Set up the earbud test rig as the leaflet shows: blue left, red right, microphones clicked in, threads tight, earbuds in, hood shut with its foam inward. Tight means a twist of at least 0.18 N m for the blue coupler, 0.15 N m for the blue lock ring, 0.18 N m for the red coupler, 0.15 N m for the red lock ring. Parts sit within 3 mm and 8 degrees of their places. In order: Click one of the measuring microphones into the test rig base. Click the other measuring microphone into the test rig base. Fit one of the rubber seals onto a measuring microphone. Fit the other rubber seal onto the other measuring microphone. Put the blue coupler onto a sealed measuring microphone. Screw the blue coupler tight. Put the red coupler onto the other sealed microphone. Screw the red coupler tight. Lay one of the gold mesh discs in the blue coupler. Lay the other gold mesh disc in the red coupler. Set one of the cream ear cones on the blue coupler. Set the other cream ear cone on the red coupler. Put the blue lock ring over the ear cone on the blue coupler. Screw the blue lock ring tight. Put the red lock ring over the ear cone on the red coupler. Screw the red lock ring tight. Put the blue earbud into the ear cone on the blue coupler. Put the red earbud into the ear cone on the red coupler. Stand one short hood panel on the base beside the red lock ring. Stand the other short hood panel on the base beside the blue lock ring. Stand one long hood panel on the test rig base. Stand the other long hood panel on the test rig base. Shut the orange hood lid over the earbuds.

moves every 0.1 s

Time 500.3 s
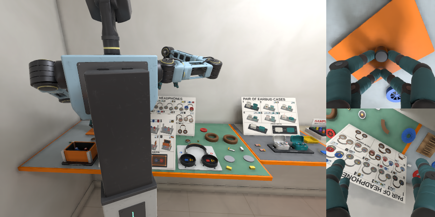C520 R507551502500600500407500463112t519434631i519566631m481566631r481434631e565517457 L370638513500600501563500577017t519518630i519484630m481495630r481506630e371550443

Lt500497499i500505499m500506498r500495498
Lt500488495i500519492m500519489r500482489
Lt500478489i500533481m500532477r500469478
Lt500477488i500535478m500534474r500467475
Lt500477489i500535478
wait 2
L500497498
L500494498
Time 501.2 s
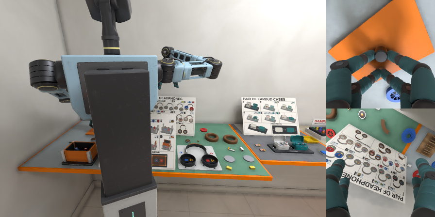C520 R507551502500600500407500463112t519434631i519566631m481566631r481434631e565517457 L370638513500600500563500577015t519516629i519485630m481496630r481505630e371550443

L500489498
L500483498
L499473498
L499465498
L499463498
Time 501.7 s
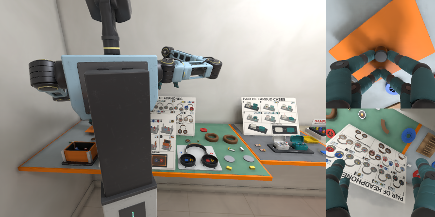C520 R507551502500600500407500463112t519434631i519566631m481566631r481434631e565517457 L370631513500600501563500577015t519516629i519485630m481496630r481505630e364547441

L500468498
L500479498
hold
hold
hold
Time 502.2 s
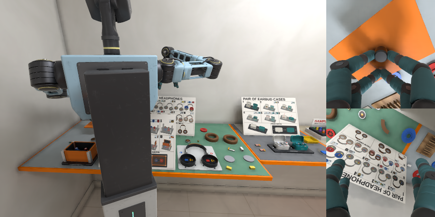C520 R507551502500600500407500463112t519434631i519566631m481566631r481434631e565517457 L370623513500600501563500577015t519516629i519485630m481496630r481505630e359543440

hold
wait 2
B496501500
B484504500
B468507500
B456510500
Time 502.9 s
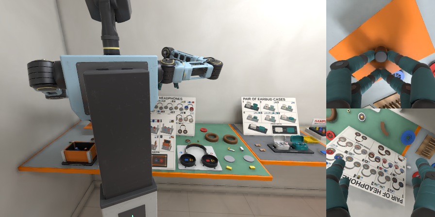C520 R508552498500600499407500463112t519434631i519566631m481566631r481434631e566517450 L371624508500600500563500577015t519516629i519485630m481496630r481505630e359543434

B452511500
B457510500
B469507500
hold
hold
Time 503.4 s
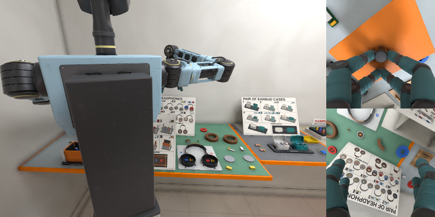C520 R511551475500600501407500463112t519434631i519566631m481566631r481434631e569517432 L374622486500600501563499577015t519516629i519485630m481496630r481505630e363543416

hold
hold
hold
hold
Lt500478490i500535477
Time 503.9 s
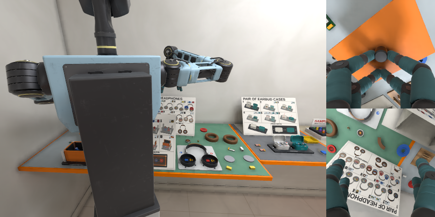C520 R511551477500600500407500463112t519434631i519566631m481566631r481434631e569517432 L374623489500600501563500577015t519516629i519485630m481496630r481505630e362543416

hold
hold
hold
hold
hold
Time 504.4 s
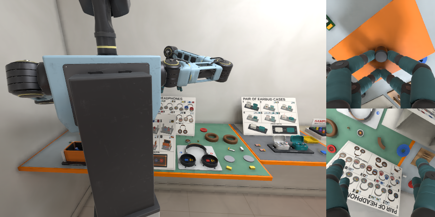C520 R511552478500600500407500463112t519434631i519566631m481566631r481434631e569517432 L374623489500600500563500577015t519516630i519485630m481496630r481505630e362543416

L500489496
L500480494500501500500
L500472486500505500500
L501471475500512500500
L501476462500525500500
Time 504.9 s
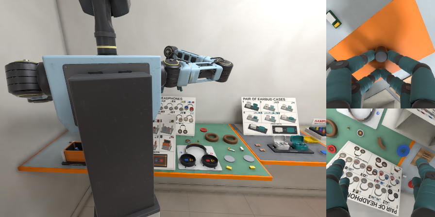C520 R511552478500600500407500463112t519434631i519566631m481566631r481434631e569517432 L374616486500600501567500574015t519516630i519485630m481496630r481505630e356540413

L501484451500537500500
L502492440499546500500
L503496432499552500500
L503498427499554500500
L504499424499555500500
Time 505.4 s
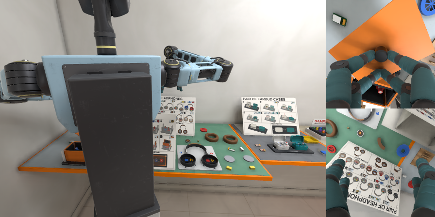C520 R511551478500600500407500463112t519434631i519566631m481566631r481434631e569517432 L375612464499600502597500525015t519516630i519485630m481496630r481505630e340537398

L504499423499555500500
L504499423498555500500
L504499428498551500500
L503500436498546500500
L503505453499534499500
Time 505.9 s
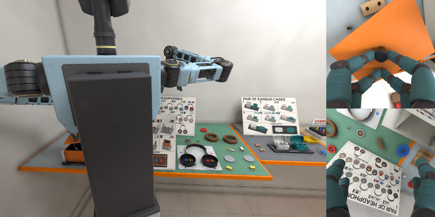C520 R511551477500600500407500463112t519434631i519566631m481566631r481434631e569517433 L376612436499600502590502456015t519516630i519485630m481496630r481505630e331533378

L502510470499522499500
L501510484
hold
hold
hold
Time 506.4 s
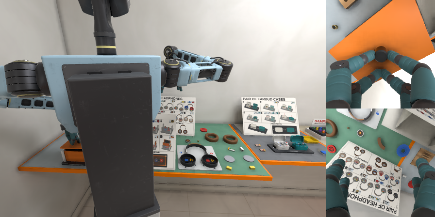C520 R511551478500600500407500463112t519434631i519566631m481566631r481434631e569517433 L377615429500600502580501439015t519516630i519485630m481496630r481505630e330533373

hold
hold
L500500499
L500502500
L500504501500500501500
L501506501
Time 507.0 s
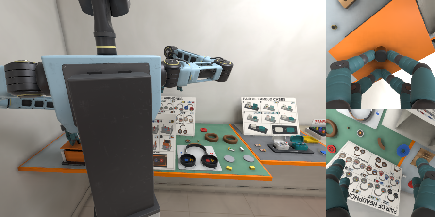C520 R511551478500600500407500463112t519434631i519566631m481566631r481434631e569517433 L377616429500600501580501439015t519516630i519485630m481496630r481505630e330533373

L500506500
L500508500
L500511499
L500512499
hold
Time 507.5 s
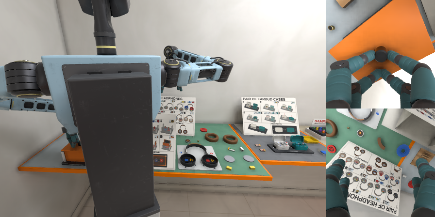C520 R511551478500600500407500463112t519434631i519566631m481566631r481434631e569517433 L377620429500600501580501439015t519516630i519485630m481496630r481505630e331535375

Lt500479490i500536476
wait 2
L500501499t500489496i500520491m500518490r500482490
Lt500499500i500499500m500499500r500499500
Lt500502500i500498500m500498500r500502500
Lt500504500i500496500m500496500r500504500
Lt500509500i500492500m500487500r500514500
Lt500510501i500491500m500484500r500515500
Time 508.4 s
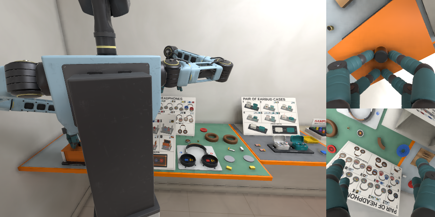C520 R511551478500600500407500463112t519434631i519566631m481566631r481434631e569517433 L377620429500600501580501440024t519521630i519481630m481490631r481511630e331535375

Lt500505501i500495500
Lt500499501i500499501m500492500r500507500
hold
hold
L500496499m500499500r500501500
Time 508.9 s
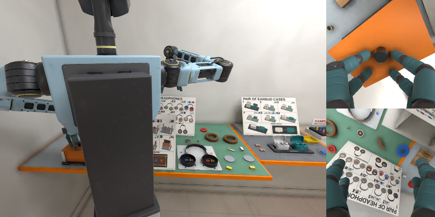C520 R511551478500600500407500463112t519434631i519566631m481566631r481434631e569517433 L377620429500600501580501440032t519524631i519476631m481477631r481523631e331535375

L500488499
L498476498
L494463495
L483459490
L467465481499500500500
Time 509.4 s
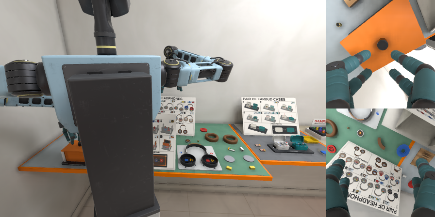C520 R511551478500600500407500463112t519434631i519566631m481566631r481434631e569517433 L374609428500600502580501439031t519524631i519476631m481476631r481524631e329531371

L455475475
L450486472
L454492475
L464496480
L476498486
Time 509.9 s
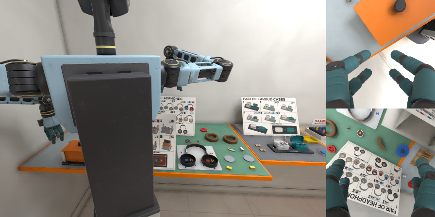C520 R511551477500600500407500463112t519434631i519566631m481566631r481434631e569517433 L357604418500600501580501439031t519524631i519476631m481476631r481524631e328524353

L487499492
hold
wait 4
L500500499
L500500500
L500501500
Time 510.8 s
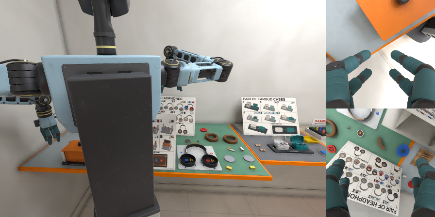C520 R511551478500600500407500463112t519434631i519566631m481566631r481434631e569517433 L355604417500600501580501439031t519524631i519476631m481476631r481524631e329523350

hold
hold
hold
hold
hold
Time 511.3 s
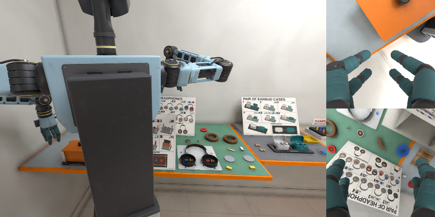C520 R511551478500600500407500463112t519434631i519566631m481566631r481434631e569517433 L355604417500600501580501439031t519524631i519476631m481476631r481524631e329523350

hold
hold
hold
hold
hold
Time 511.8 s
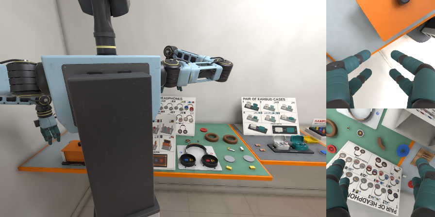C520 R511551478500600500407500463112t519434631i519566631m481566631r481434631e569517433 L355604417500600501580501439031t519524631i519476631m481476631r481524631e329523350

done
